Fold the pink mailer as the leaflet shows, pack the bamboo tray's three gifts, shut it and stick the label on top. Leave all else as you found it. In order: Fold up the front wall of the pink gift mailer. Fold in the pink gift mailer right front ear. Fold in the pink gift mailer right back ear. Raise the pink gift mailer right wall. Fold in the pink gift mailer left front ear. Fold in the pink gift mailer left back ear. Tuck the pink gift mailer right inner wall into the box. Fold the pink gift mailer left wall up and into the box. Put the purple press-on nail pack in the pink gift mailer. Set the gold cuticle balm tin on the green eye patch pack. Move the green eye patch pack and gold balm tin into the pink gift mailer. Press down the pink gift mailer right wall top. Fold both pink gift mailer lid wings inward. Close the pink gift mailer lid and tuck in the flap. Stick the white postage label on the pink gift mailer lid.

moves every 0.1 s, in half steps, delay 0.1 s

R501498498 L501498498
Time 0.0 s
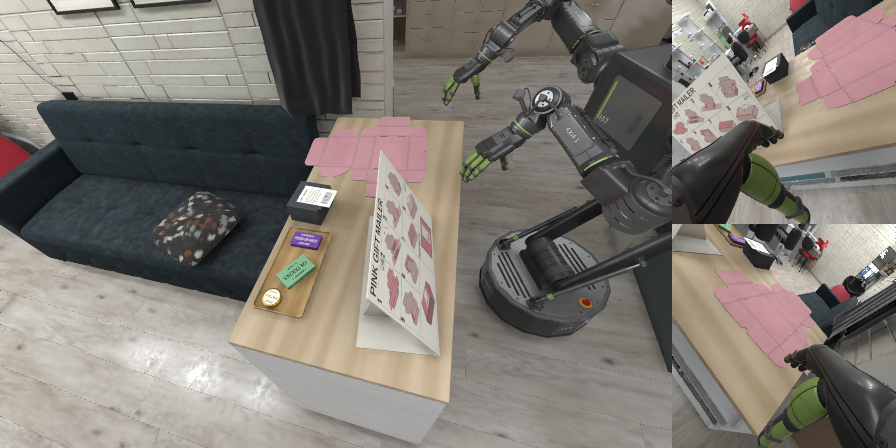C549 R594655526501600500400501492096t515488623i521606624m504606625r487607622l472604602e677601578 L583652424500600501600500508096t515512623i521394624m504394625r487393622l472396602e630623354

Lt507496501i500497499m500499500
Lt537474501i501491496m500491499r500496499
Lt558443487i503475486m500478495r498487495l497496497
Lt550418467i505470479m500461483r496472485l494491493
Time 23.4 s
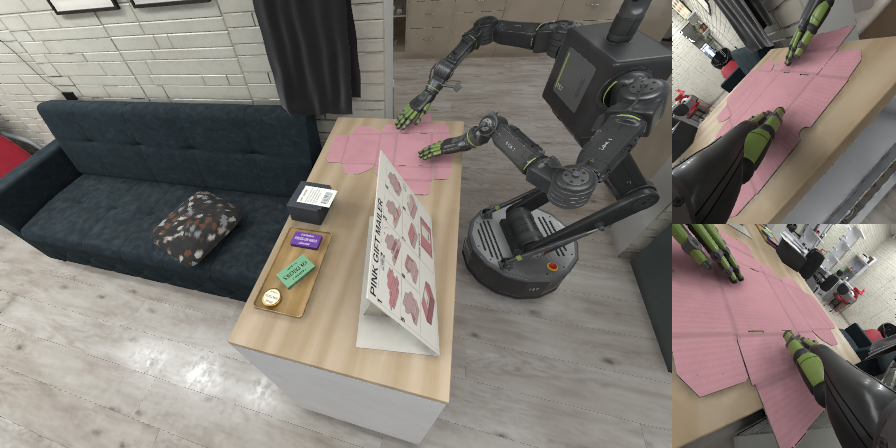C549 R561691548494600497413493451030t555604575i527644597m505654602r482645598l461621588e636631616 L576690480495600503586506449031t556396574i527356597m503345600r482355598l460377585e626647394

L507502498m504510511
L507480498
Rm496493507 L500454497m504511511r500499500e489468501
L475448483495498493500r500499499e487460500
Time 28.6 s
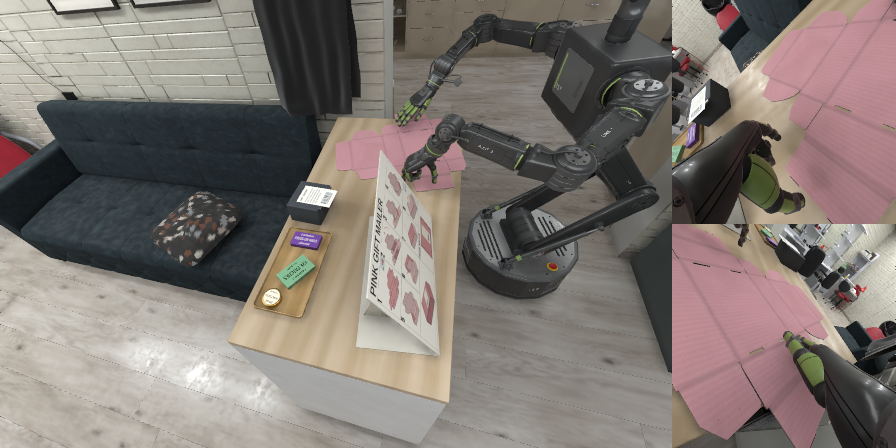C549 R563682547496600498412496452025t555604575i527644597m504645610r482645598l461620588e637628618 L544673446515599494591484461055t515497624i515398624m506456574r490460566l478461559e621633397

R553416482500504506500m500507494 L525446538502550510500i500511502
R554420481502506504500m500507493 L524452539502552510500i500506501
R553422482500506503500 L523454541503552508500
R548426484500504503500e510466504 L521458537502550507500
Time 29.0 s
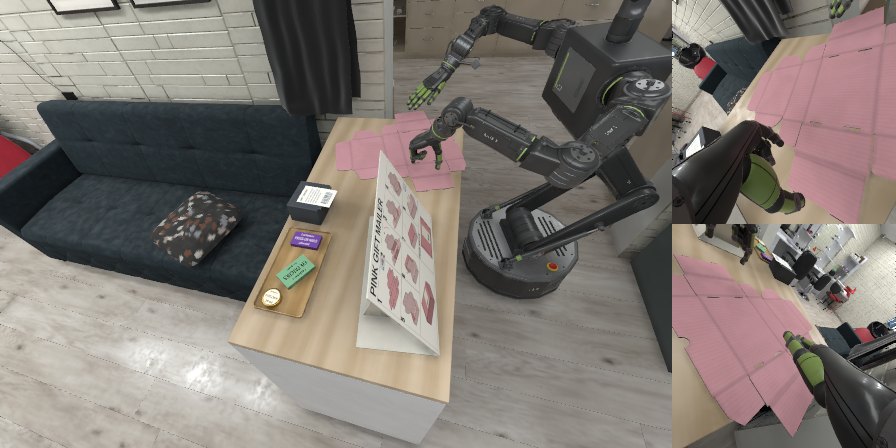C549 R573667544492600499411493455029t555604575i527644597m504652603r482645598l461620588e641623620 L548663454505599492574490433050t515497624i515409625m506456574r490460566l478461559e621631397

R530454489500502503500 L513472522502530504500
L505488507502510501500
R501498498
hold
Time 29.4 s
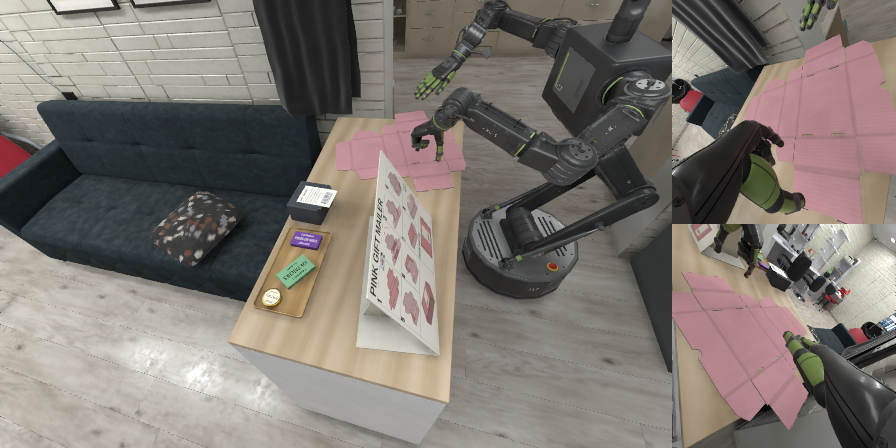C549 R578659542491600499410491457030t555604575i527644597m504653602r482645598l461620588e642619621 L550659458501600492560493420050t515497624i515409626m506456574r490460566l478461559e619630398

L503500500
hold
Rt503498501i499498502m500499501
Rt519481511i496490510m499477517r500492507l500499500
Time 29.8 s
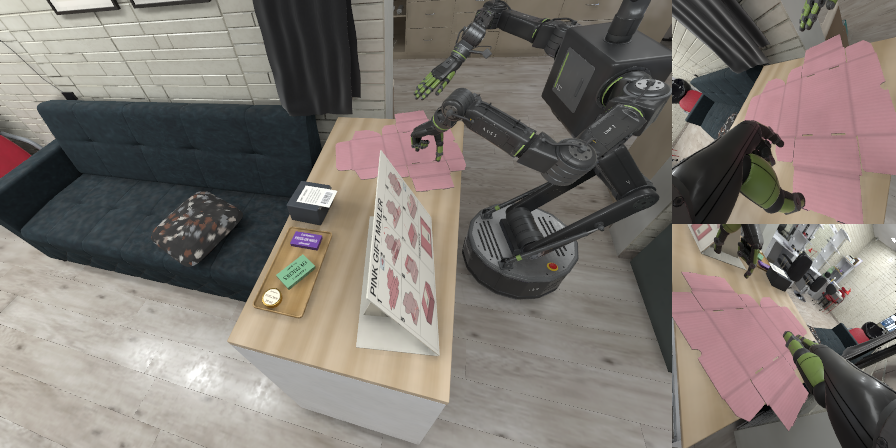C549 R578659542491600499410491457030t555604575i527644597m504653602r482645598l461620588e642619621 L550659458501600492560493420050t515497624i515409626m506456574r490460566l478461559e619630398

Rt522452529i492477519m499431522r502450523l502481512
Rt500425544i490469522m501400490r506408503l511440510
Rt457411539i493478514m503420459r507410464l516424482
Rt445429521i496483508m503461452r505448451l513445460
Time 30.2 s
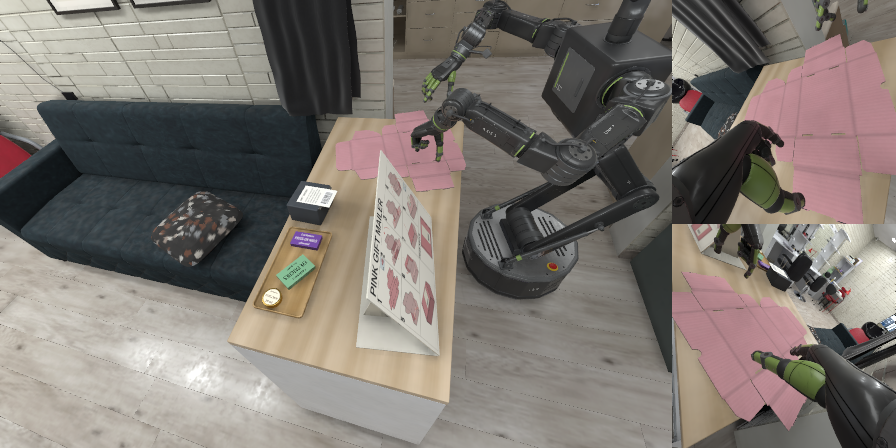C549 R578659542491600499410491457029t572546612i517618619m504563613r487570614l468577604e642619621 L550659458501600492560493420050t515497624i515409626m506456574r490460566l478461559e619630398

R503498500t457462505r502486468l510479465
Rt481481497l505497485
Rr500500494l502500494
Rt494495498l501500495
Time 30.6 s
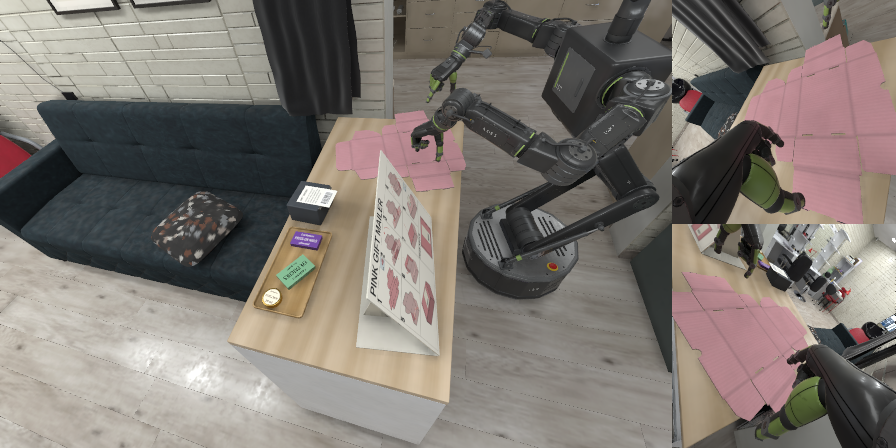C549 R578659542491600499410491457070t520489624i515606623m506544575r490540570l479539563e642619621 L550659458501600492560493420050t515497624i515409626m506456574r490460566l478461559e619630398

Rl500501497
Rl500500499
Rr500500499
hold
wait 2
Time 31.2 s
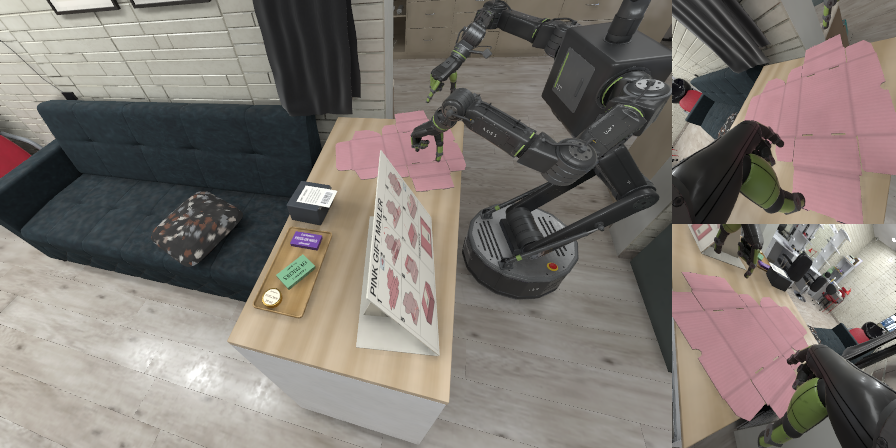C549 R578659542491600499410491457072t515488623i515606623m506544575r490540566l479539560e642619621 L550659458501600492560493420050t515497624i515409626m506456574r490460566l478461559e619630398

R513510458500502503500t500515502i500486502 L498498548502522504500
R524520417500504503500t500517499i500482498 L493498597502544507500
R527526404499506504500t500516496i500485496 L491500614502552510500
R526526406500506506500t500512489i501487485e427500434 L491500614502554510500e459500587
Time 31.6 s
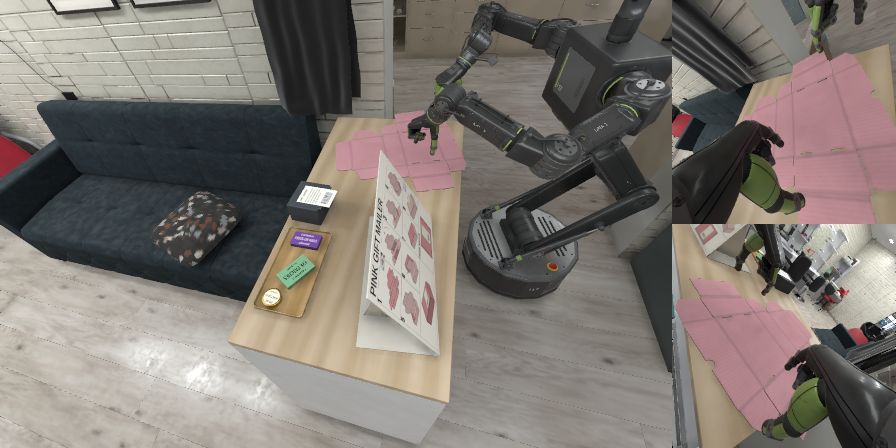C549 R581662531489599499409490459049t515502623i515589624m506544575r490540566l479539560e636619616 L548659472496600493542495409050t515497624i515409626m506456574r490460566l478461559e615631405

R527524404500504506500t501511485i501489485e428500424 L493500613502554510500e463494595
R528520410500504506500t501508491i501493492 L495496607502550510500e470494599
R517512446t500507496i500497500m500500498r500500499l500500499 L499498562502530507500e485498561
R507502482t500503496i500499498m500500499r500501500 L501496520
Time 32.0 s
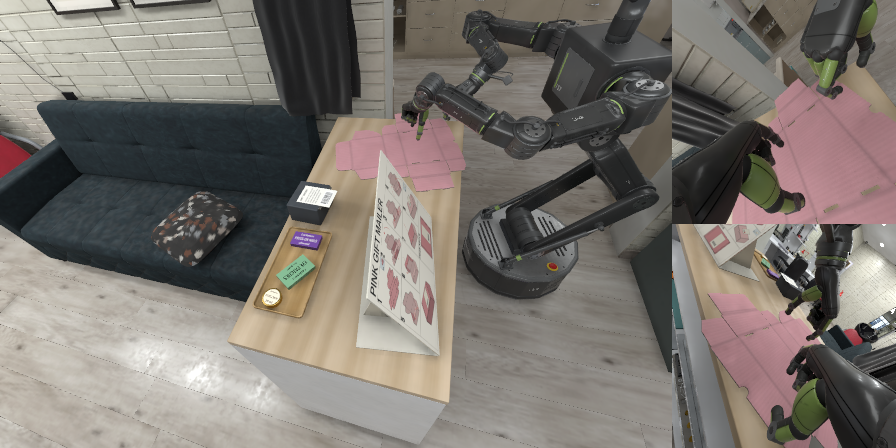C549 R587667512485599500409486462030t516515610i516577610m506544575r490540566l479539560e621620600 L546660496487599497506498400050t515497624i515409626m506456574r490460566l478461559e607630426

Rt499504499i500496497m500500499r500500499
Rt500509499i501490496m500500497r500500497l500500497
Rt500499499i500501500m500500501r500500501l500500501
Rr500500501
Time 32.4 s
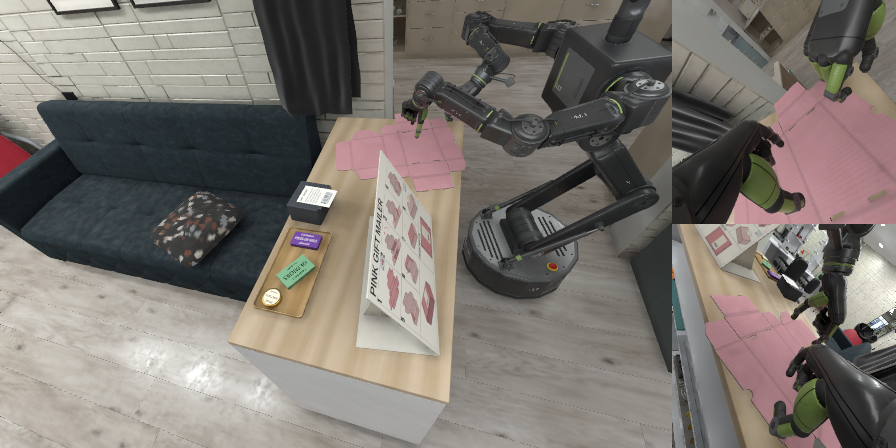C549 R587667511485599500409486462019t516523608i517570607m507544572r490540564l478539558e619620598 L546659496486599498504498400050t515497624i515409626m506456574r490460566l478461559e606630428

R500500500
R500500500i500502500 L503496497
R502500501
hold
